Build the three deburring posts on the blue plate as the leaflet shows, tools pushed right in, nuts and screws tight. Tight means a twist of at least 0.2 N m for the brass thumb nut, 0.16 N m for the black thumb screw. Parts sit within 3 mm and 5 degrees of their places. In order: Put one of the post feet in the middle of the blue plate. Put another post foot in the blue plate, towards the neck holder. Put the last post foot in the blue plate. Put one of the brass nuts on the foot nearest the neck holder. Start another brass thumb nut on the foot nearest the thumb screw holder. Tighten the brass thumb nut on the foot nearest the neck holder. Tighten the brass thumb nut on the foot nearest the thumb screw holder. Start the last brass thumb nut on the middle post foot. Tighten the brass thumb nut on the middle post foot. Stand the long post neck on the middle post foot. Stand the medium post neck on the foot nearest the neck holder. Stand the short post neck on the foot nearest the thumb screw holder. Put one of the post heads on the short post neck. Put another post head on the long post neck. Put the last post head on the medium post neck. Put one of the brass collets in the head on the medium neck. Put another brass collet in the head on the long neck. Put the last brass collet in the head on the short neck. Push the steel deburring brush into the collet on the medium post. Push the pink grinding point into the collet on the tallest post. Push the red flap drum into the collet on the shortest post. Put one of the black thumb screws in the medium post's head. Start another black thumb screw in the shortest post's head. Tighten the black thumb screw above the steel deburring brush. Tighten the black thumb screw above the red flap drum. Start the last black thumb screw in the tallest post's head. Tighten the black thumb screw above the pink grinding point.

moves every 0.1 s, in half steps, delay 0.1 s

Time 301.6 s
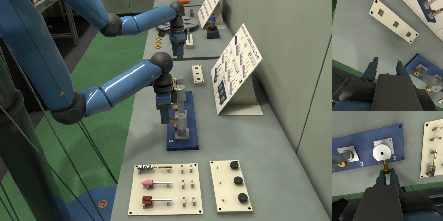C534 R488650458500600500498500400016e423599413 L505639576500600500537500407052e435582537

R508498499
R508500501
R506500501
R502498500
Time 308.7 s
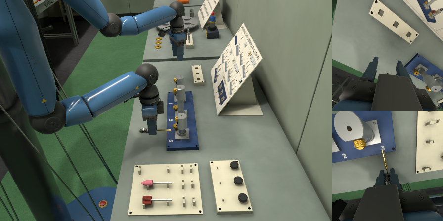C534 R476655456500600499498499400017e415600407 L505639576500600500537500407052e435582537

R500482601
R500482601
R500482601
R502484600
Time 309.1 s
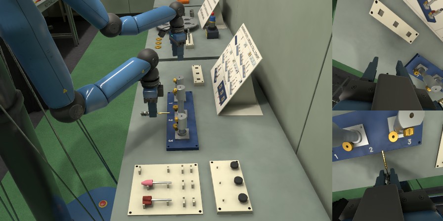C534 R476651478500600499498499400017e425598420 L505639576500600500537500407052e435582537

R500484601
R500482601
R500482599
R500482599
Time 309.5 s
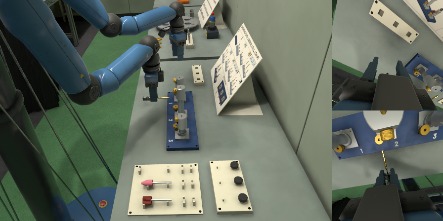C534 R477648501500600500498500400017e433592437 L505639576500600500537500407052e435582537

R501482593
R502484584
R507488562
R513492539
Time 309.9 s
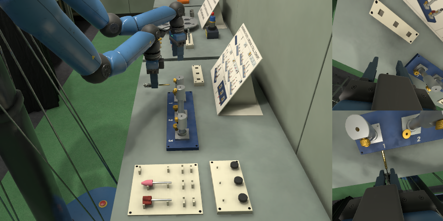C534 R477644520500600499498499400017e439583452 L505639576500600500537500407052e435582537

R512496519
R508498503
R508498499
hold
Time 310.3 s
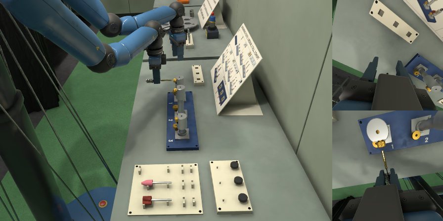C534 R480644524500600500498500400017e441581454 L505639576500600500537500407052e435582537

R502500500
hold
hold
hold
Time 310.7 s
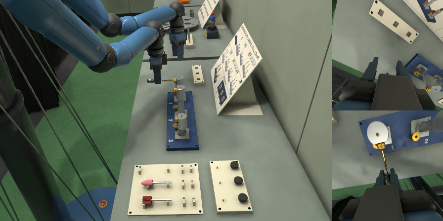C534 R480644524500600500498500400017e441581454 L505639576500600500537500407052e435582537

hold
R502498500
R504498500
R506498501
R508500501
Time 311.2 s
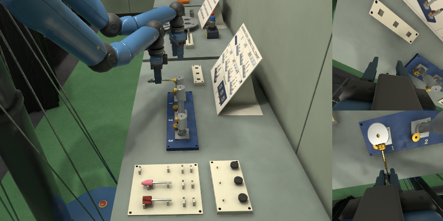C534 R481644524500600500498500400017e441581454 L505639576500600500537500407052e435582537

R510500499
R510498499
hold
hold
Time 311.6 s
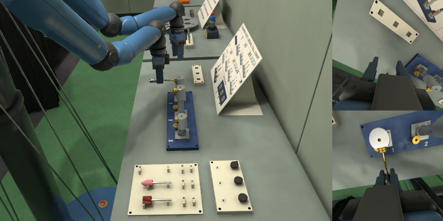C534 R483644524500600500498500400017e442580455 L505639576500600500537500407052e435582537

hold
hold
R506500499
R514500498
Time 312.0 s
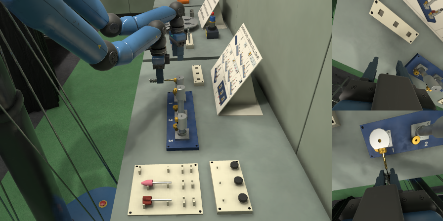C534 R483644524500600500498500400017e443580455 L505639576500600500537500407052e435582537

R518498500
R516500500
R516500500
R518498500
